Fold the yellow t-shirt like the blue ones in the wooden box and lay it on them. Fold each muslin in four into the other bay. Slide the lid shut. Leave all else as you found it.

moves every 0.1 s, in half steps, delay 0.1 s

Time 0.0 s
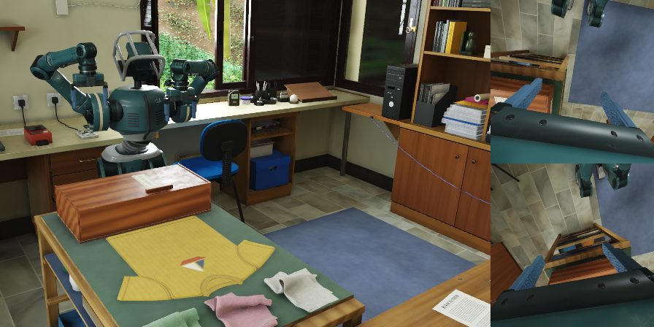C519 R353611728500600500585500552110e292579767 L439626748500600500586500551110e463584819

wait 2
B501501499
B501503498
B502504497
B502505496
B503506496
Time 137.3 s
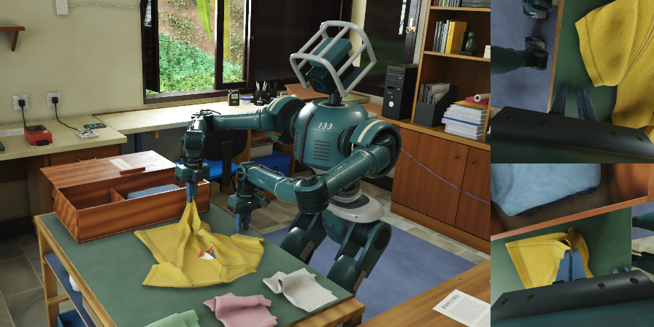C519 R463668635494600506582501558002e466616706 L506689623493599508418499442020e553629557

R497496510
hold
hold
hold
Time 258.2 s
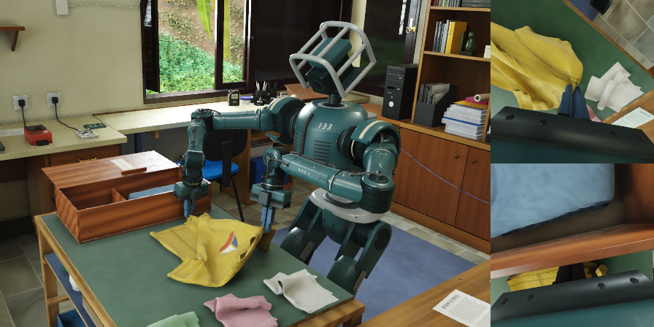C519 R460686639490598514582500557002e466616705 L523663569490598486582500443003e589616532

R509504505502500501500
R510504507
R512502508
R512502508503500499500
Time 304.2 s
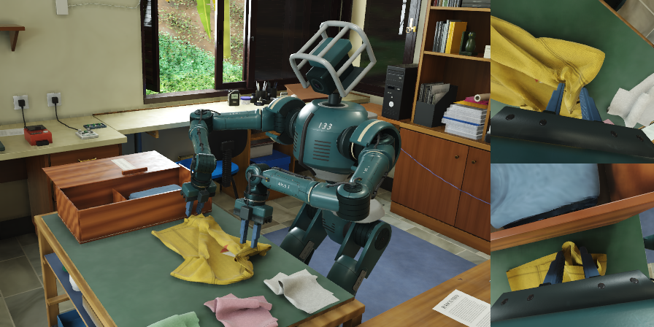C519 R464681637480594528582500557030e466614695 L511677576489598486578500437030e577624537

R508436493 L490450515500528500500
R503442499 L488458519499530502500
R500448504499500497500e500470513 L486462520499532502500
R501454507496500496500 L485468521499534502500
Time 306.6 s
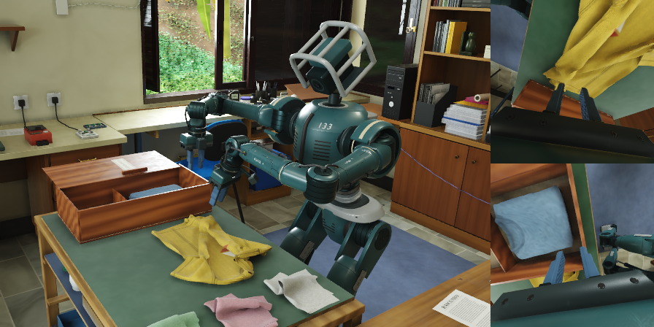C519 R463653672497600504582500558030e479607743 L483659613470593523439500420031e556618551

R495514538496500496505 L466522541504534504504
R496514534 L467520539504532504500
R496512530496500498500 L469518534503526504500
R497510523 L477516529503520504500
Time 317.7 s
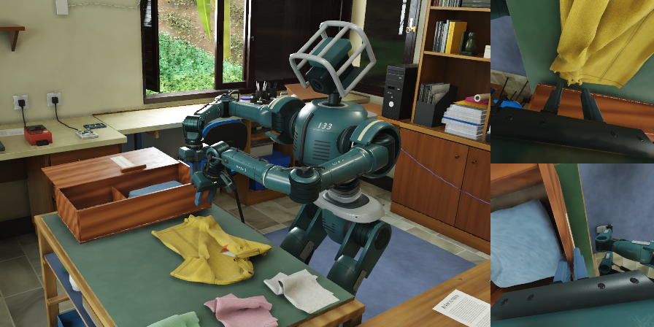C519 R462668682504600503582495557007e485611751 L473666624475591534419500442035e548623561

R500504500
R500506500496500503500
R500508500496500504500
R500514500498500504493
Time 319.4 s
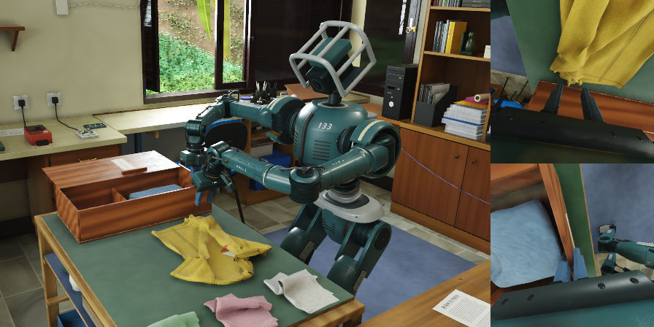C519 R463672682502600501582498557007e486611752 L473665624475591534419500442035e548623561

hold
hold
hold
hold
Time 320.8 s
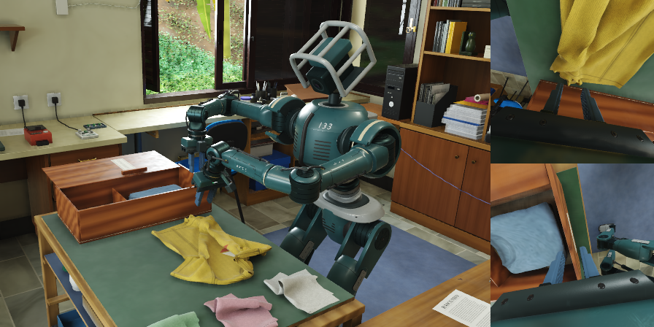C519 R463658684500600500581500558030e488609754 L473665624475591534419500442035e548623561

R534496571500492500500 L493506510
R539500582500490500500 L491508513498500499500
R538504575499488502503 L489510512498500499500
R530522560498488504500 L488512514496500498500
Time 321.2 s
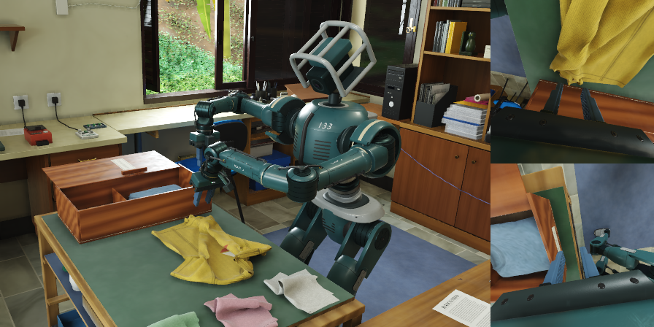C519 R471658699499600499577502564033e505609767 L471667627476591534418500443035e545624565

R523544547496490507504e573504537 L489512512496500498500
R517570538492492512500e578502532 L488512514496500498500
R514580530487492513500e578496528 L487510512496500498500
R511554519491494509500e550480516 L493506510
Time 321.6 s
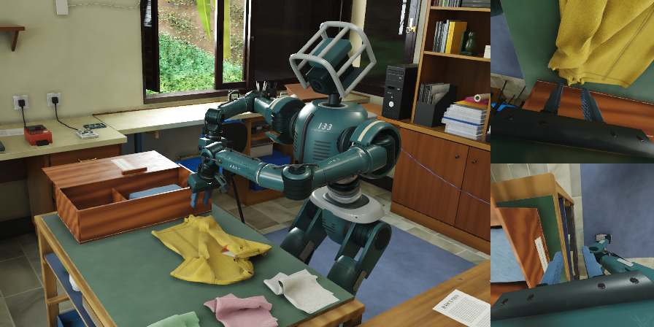C519 R475669707493600494573509568037e517609772 L469670629478592531418500443035e543624568

R504518506e513472502 L498502504
Re496466498
Re493466496
Re492462494
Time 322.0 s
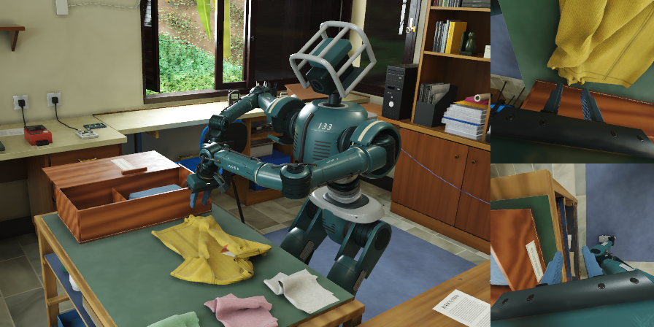C519 R476674708490599491571513569037e523602774 L468670630478593531418500443035e542623570

Re494466495
Re496468496
Re495466493
R500502500499500502503e496464491
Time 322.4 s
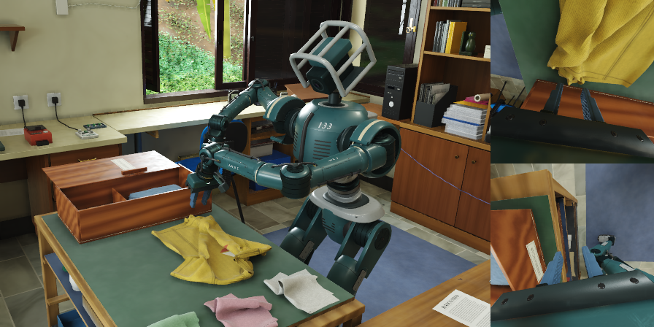C519 R476674708490599491571513569037e521595772 L468670630478593531418499443035e542623570

R504528506494496508500e509470496 L496504504498500499500
R506560514487492513500 L491508509496500498500
R508562515483490516500 L492512512497500496500
R507542508482488518500 L493512510497500496500
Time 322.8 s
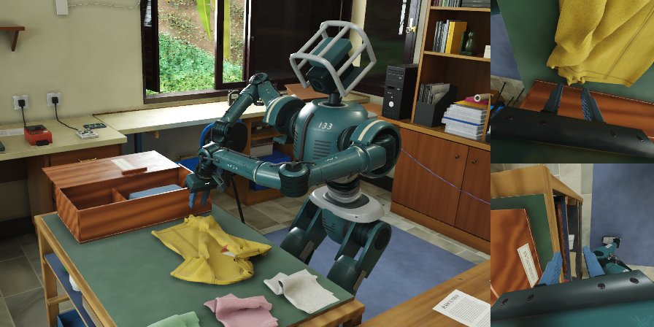C519 R477683710483597482566525571040e523590772 L467671631479593529418500443035e541623573

R507528499480486517500 L492510507
R509522496480486517500 L492508507498500499500
R510520494480486517500 L494508508
R509516491478484516500 L495506506498500499500
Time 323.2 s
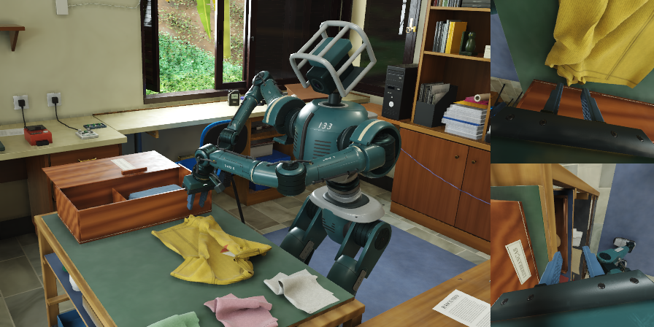C519 R478688710475591468556541572040e527589772 L466673633481594528418500443035e540624576

R510514489476484517500 L495506506496500498500
R510514489476484517500 L495508506
R511512488477486515500 L496508504
R511510488475486514500e454494484 L496508504498500499500
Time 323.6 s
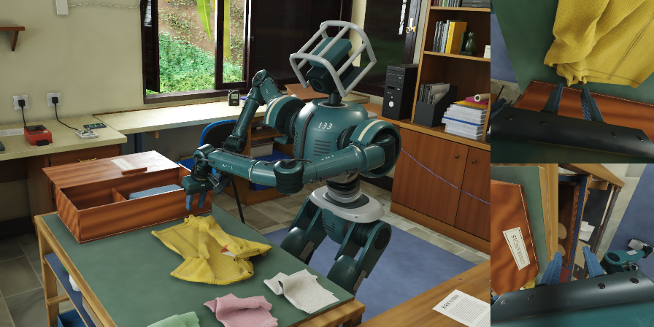C519 R481692707468579448540561568040e525587771 L465675634481595527418500443035e538624579

R511508488473488513500e454500486 L496506504
R509506491473492513500e465510494 L496506504498500499500
R506502492473494513500 L496508503498500499500
R505500494473496513500 L498508504
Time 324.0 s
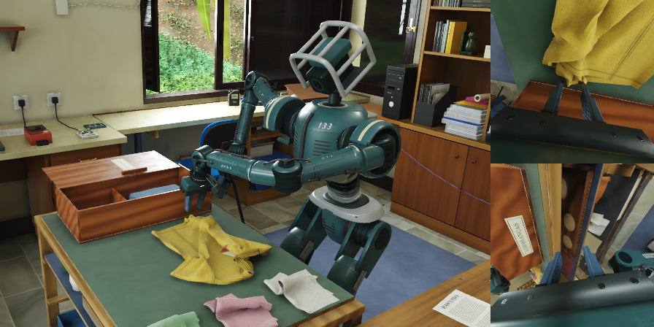C519 R482693705465563431529577557040e516589769 L464677635482595525418500443035e537624582

R505502494473496513500 L498508504498500499500
R505500494473498513500 L498508504
R504500493473498513500 L497508501498500499500
R504500493473498513500 L497508501
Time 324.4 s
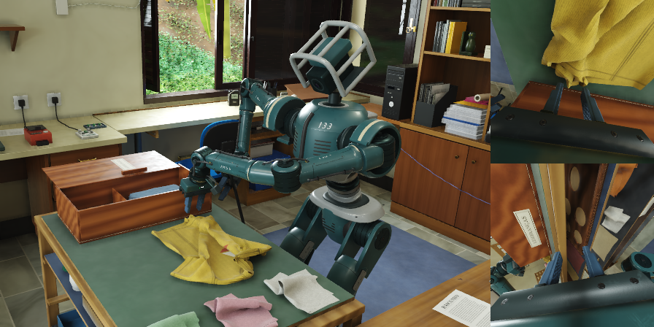C519 R483693704461545419519590540040e511597769 L463678636483595524418500443035e537625583

R503500495473498513500 L498508504498500499500
R504500496473498513500 L498508504
R504500496471498512500 L499508502498500499500
R503500495471498512500 L499508502
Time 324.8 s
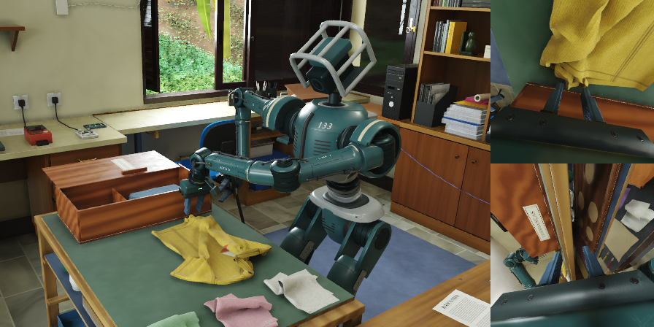C519 R484693703459523412510597521040e503607766 L463680636483596523418500443035e537625585

R502502496473500513500 L499506502
R502500496476500512500 L499506502
R501500498480500508500e480540481 L500506500498500499500
R501500498486500506500
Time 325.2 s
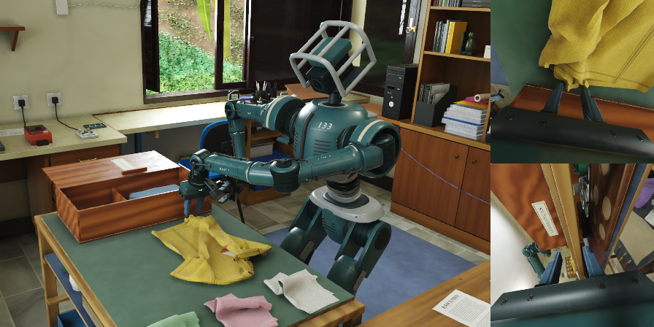C519 R485693702458505409502600505040e497616762 L463681637484596523418500443035e537626586

R501500498491500504500 L500500500
hold
R500500500
hold
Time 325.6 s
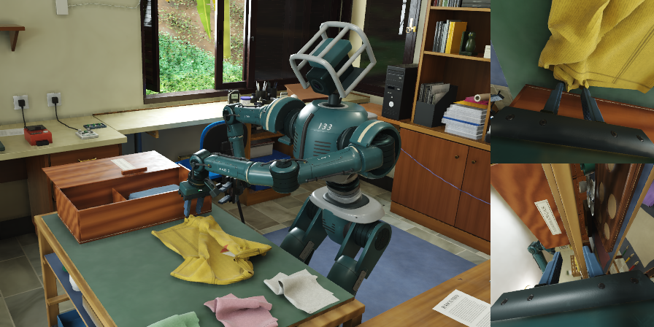C519 R485693702458499409499600499040e495620760 L463682636484596522418499443035e536626586

hold
L500502500
L499504502
L499508502
L499510502501498498500
L497512501
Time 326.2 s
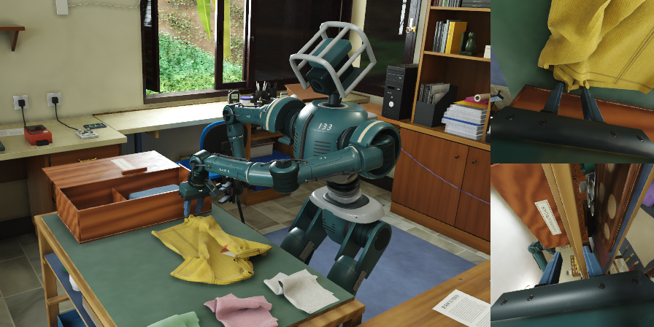C519 R485693702458499409499600500040e495620760 L463682637484596522418499443035e536626586

L499512502
L499512502
L499510502
L499512502
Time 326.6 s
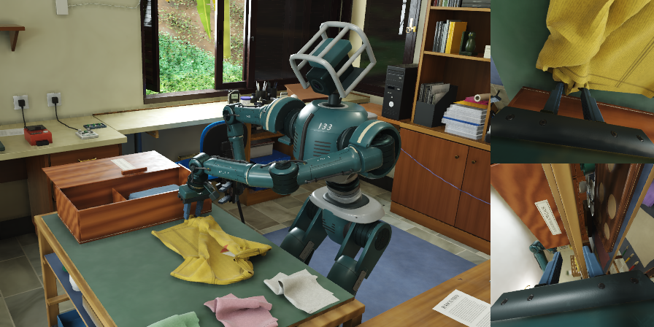C519 R485693702458499409499600500040e495620760 L462685637484596522418500442035e536628588

L499512502
L498510504500500500497
L497508501
L497508501500500500490
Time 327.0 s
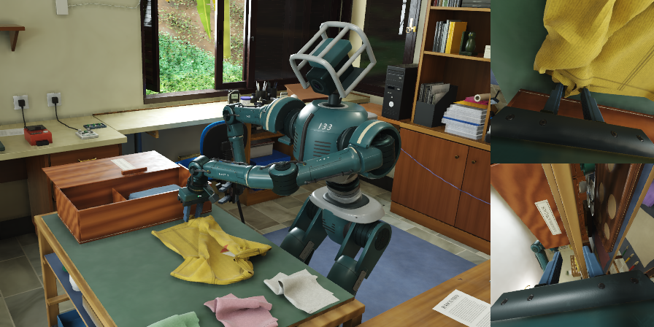C519 R485693702458499409499600500040e495620760 L462688638485596523418501442032e536629589

hold
L500502500500500500510
hold
hold
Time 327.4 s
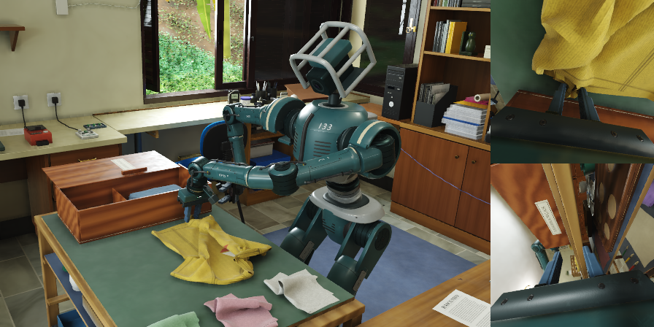C519 R485693702458499409499600500040e495620760 L462688638485596522418500442034e536629590

hold
hold
L500500500500500500491
hold
hold
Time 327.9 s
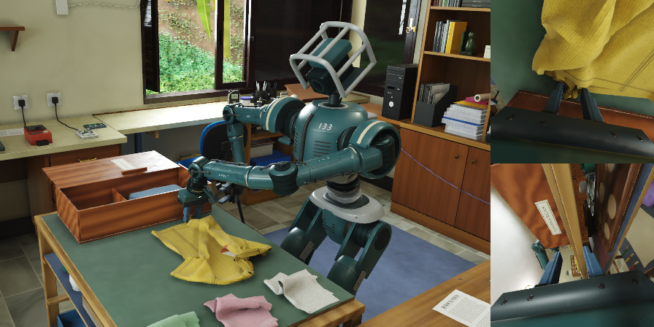C519 R485693702458499409499600500040e495620760 L462688638484596522418500442029e536629589

hold
L500502500500500500494
hold
hold
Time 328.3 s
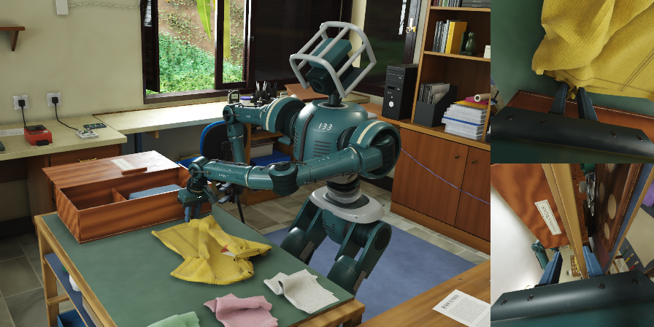C519 R485693702458499409499600500040e495620760 L462688638484596522418500442020e536629589

hold
L500500500500500500492
hold
hold
hold
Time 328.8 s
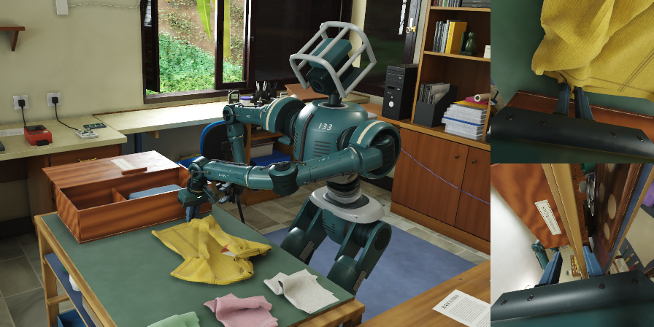C519 R485693702458499409499600500040e495620760 L462688638484596522418500442012e536629589

L499500502502500501496
hold
L500502500500500500500
hold
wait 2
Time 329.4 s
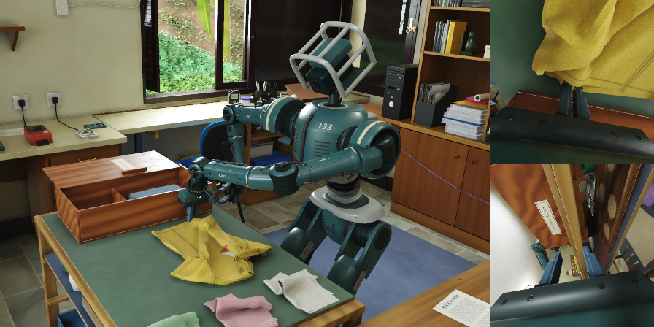C519 R485693702458499409499600500040e495620760 L462688638484596523418500442006e536629589

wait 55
L502500501
L504500502
L504500504500500500495
L506500505
L510500507
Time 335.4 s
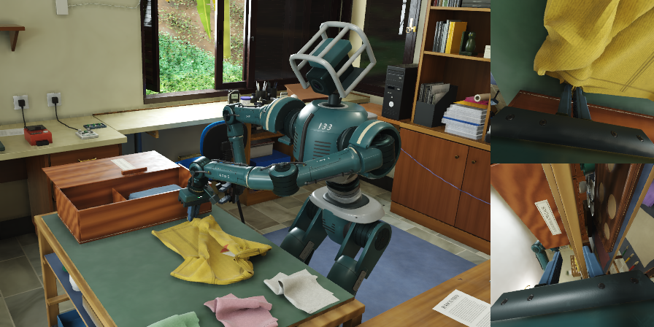C519 R485693702458499409499600500040e495620760 L462688638484596523418500442005e537629589

L512500508501500498500
L514500512
L516500513
L518500513
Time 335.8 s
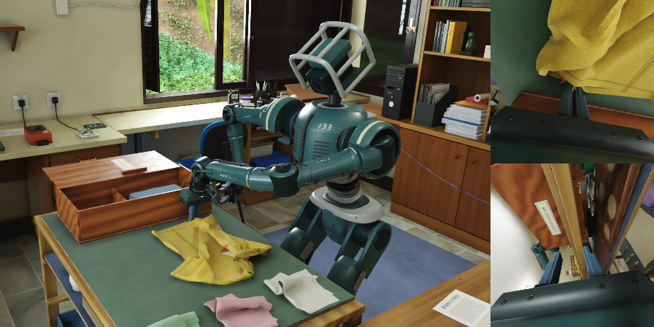C519 R484693702458499409499600500040e495620760 L463688639483596522419499441004e537630587

L521500517
L522500518
L524500519
L525500522
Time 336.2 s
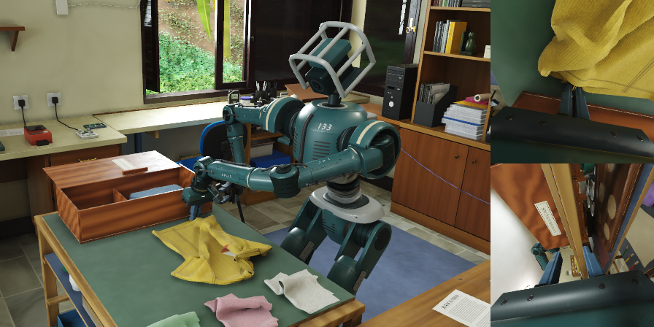C519 R484693702458499409499600500040e495620760 L465688639482596521419498441004e537630586

L523500521
L522500522
L522500522
L519500521
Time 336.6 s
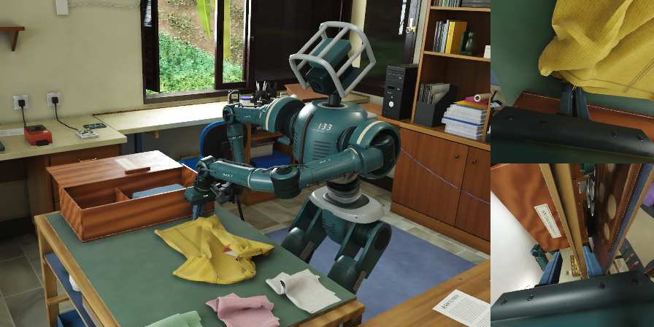C519 R484693702458499409499600500040e495620760 L467688640482596521419498441004e538630585

L515500519
hold
hold
L517500520
L519500521
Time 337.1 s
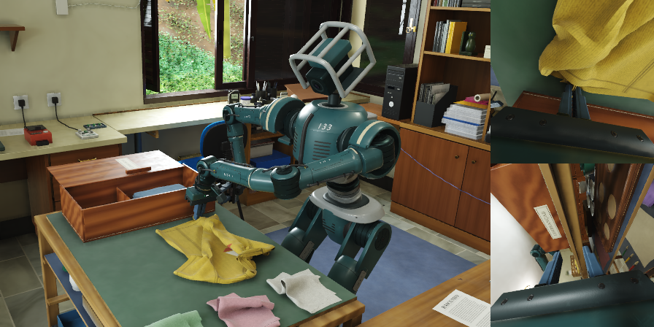C519 R484693702458499409499600500040e495620760 L467688641482596521419498441004e538630585

L522500522
L521500524
L521500524
L520500523
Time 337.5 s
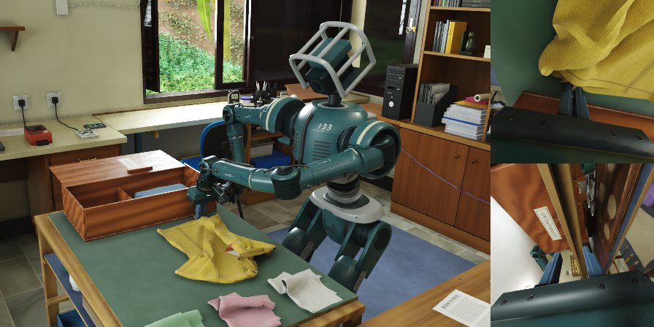C519 R485693702458499409499600500040e495620760 L469688642482596521419498441004e538631584

hold
hold
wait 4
L512500517
L509500518
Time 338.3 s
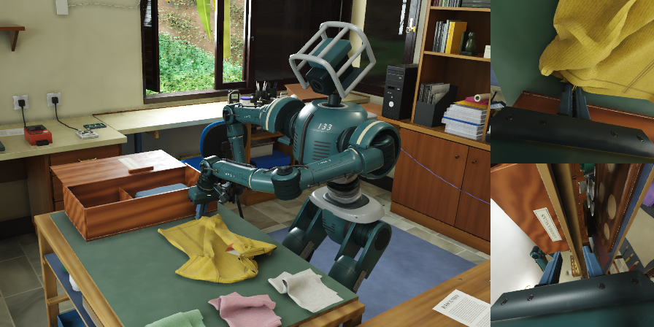C519 R484693702458499409499600500040e495620760 L469688642482596521419498441004e538631584

L505500516
L502500514
L501500512
L499500511
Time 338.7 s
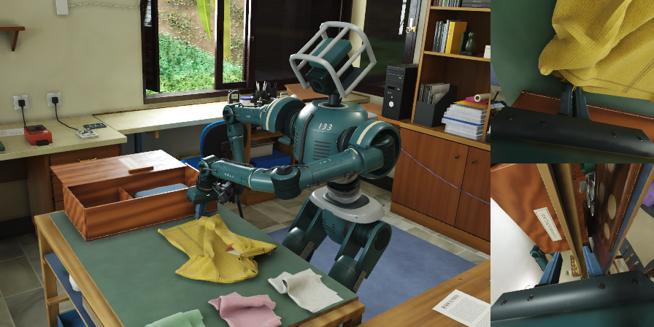C519 R485693702458499409499600500040e495620760 L469688642484596521419499441004e538631585

L499500511
hold
hold
R498500499500502500500
R498500495
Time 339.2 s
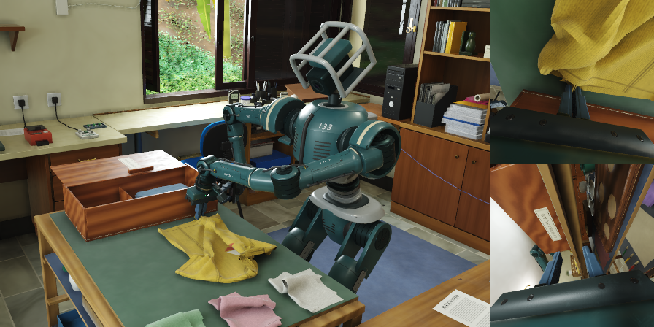C519 R485693702458499409499600500040e495620760 L468688642484596522419500442004e538631586

R497500492501504498497
R496498491501504498497
R496498491500504500500
R494500490500506500500
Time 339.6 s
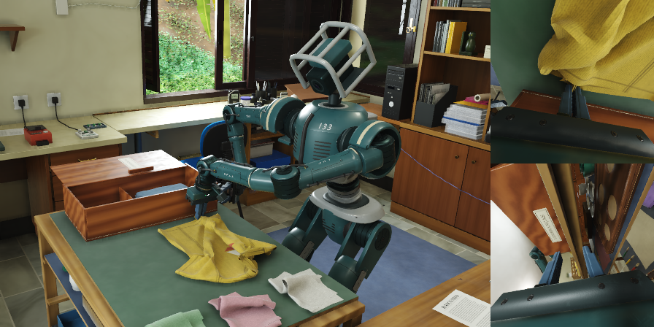C519 R484693700455500410500600500040e495620760 L468688642484596522419500442004e538631586

R495500488
R496498489500504500500
R496498491500504500500
R496500491500504500500
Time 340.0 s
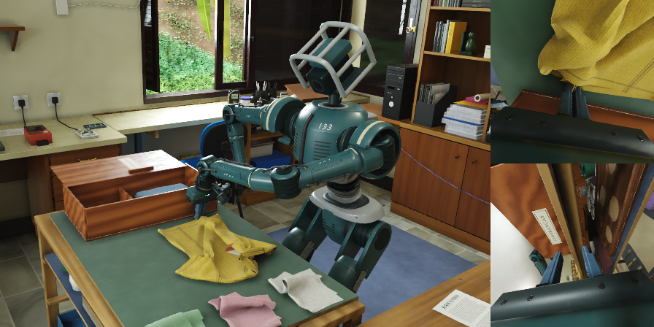C519 R483693698453500412500600500037e495620760 L468688642484596522419500442004e538631586

R494500490500504500500
R494500490500504500497
R494500490
R496500491500502500500
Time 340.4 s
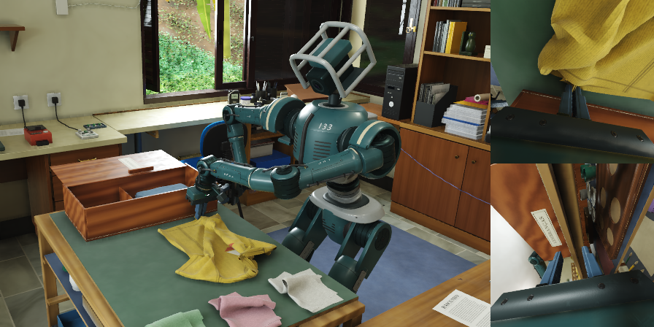C519 R482693696450500413500600500034e495621759 L468688642484596522419500442004e538631586

R496500491
R494500490500502500500
R494500490500504500500
R496500491500504500497
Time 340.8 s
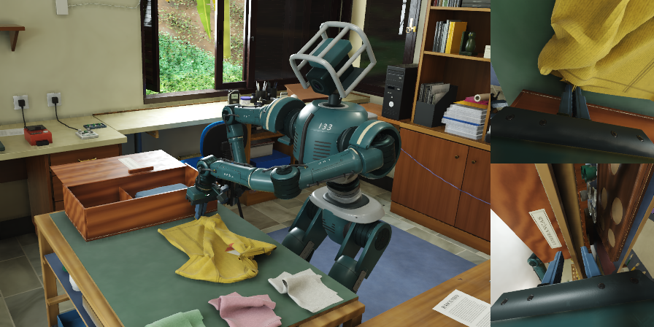C519 R480693693448500414500600500034e494621759 L468688642484596522419500442004e538631586

R496500491
R494500490
R492500489500502500500
R494500490
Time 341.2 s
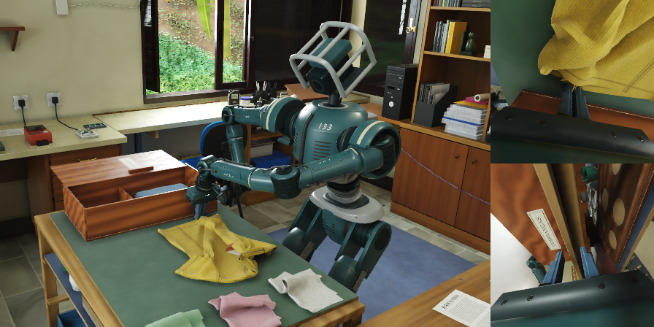C519 R479693691447500415500600500031e494622758 L468688642484596522419500442004e538631586

R493500492
R493500492500502500497
R493500492
R494500490
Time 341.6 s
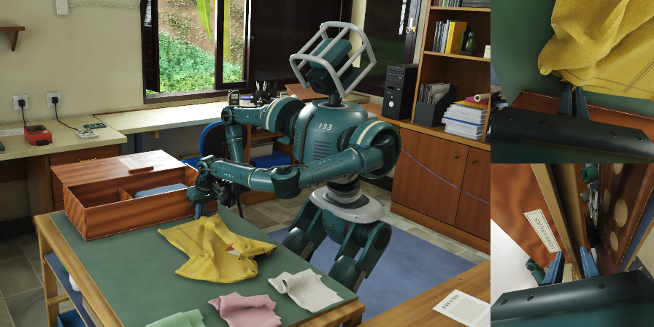C519 R478693689446500416500600500028e494622758 L468688642484596522419500442004e538631586

R493500492
R496500494
hold
R500502500
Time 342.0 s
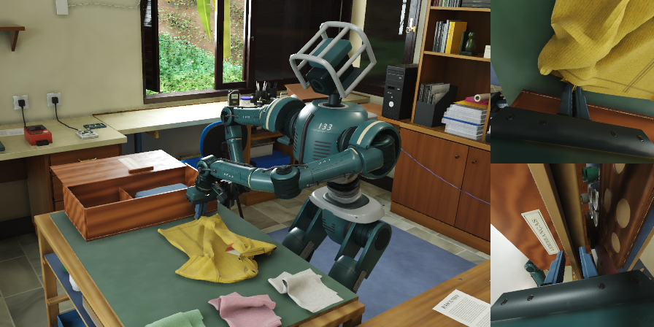C519 R477693688446500416500600500028e493622758 L468688642484596522419500442004e538631586

hold
hold
R496498498500500500494
R495498497500500500488
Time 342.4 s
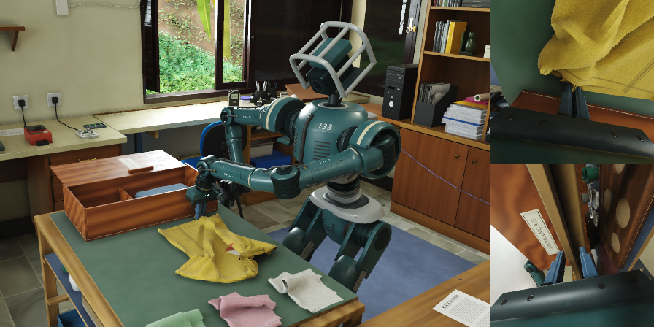C519 R477693688446500416500600500028e493623758 L468688642484596522419500442004e538631586

hold
R497500501
hold
hold
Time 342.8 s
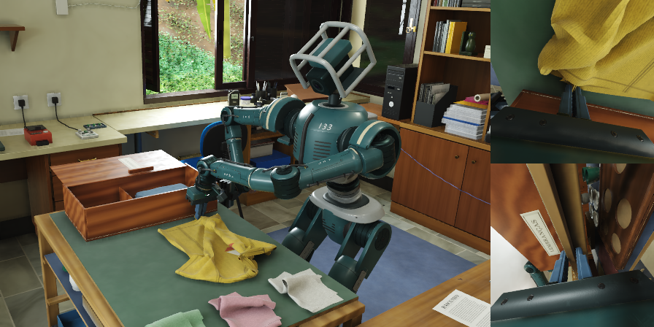C519 R476692687446500416500600500016e493622758 L468688642484596522419500442004e538631586

R500500500500500500494
hold
R500504500501500498494
R500504500501500498494
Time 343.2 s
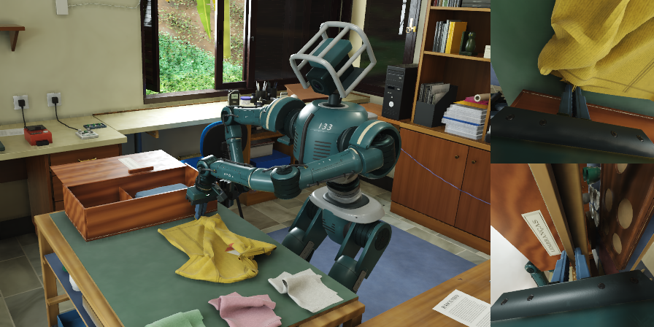C519 R476692687446500416500600500012e493622758 L468688642484596522419500442004e538631586

R500504500500500500494
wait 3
R500500500 L501500507
R500496500
R500492500 L502500505
R500488500
R498484499 L501500503
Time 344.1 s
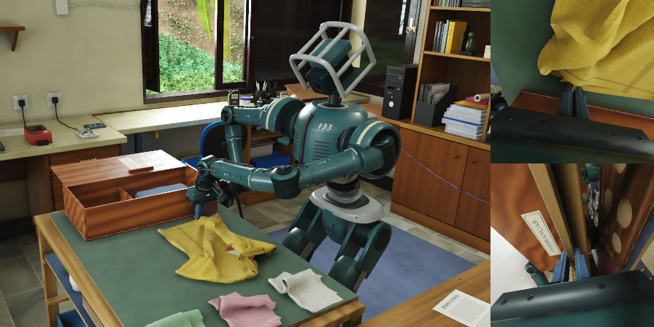C519 R476692687446501416501600500012e494622758 L468688642484596522419500442004e538631586

R498480499
R498478499 L501498503
R498476499 L501496503
R498474499 L501496503
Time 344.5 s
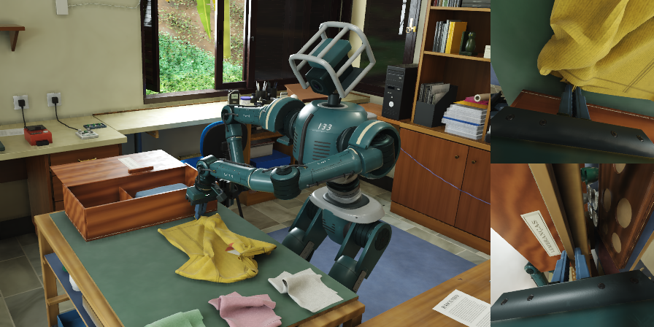C519 R476691687446502416502600501012e494620759 L468688642485596522419501442004e538630585

R498474499 L501496503
R498474499 L501496503
R498474499
R498468499 L501498503
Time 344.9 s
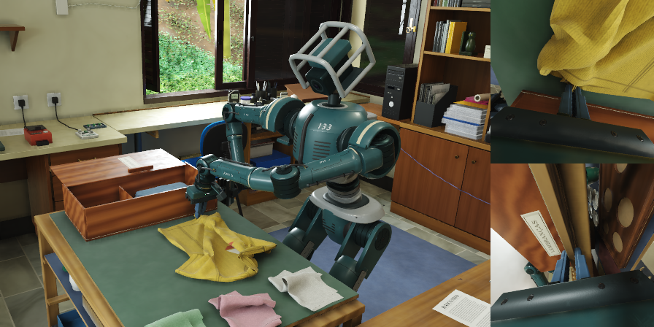C519 R476690687446503416503600502012e495619760 L468687642485596522419501442004e538630585

hold
hold
hold
hold
L504504502
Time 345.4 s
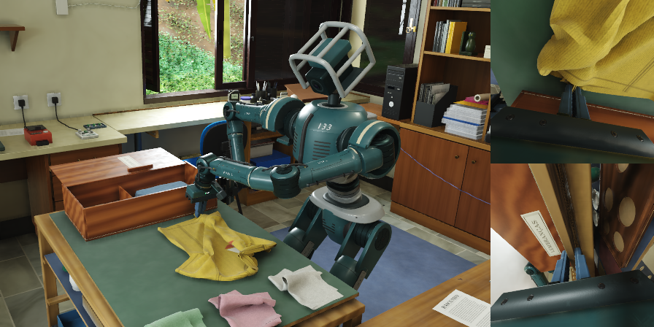C519 R476689687446504416503600502012e496618760 L468686642485596522419501442004e538630585

Le499496497
L504502500
hold
L505500498
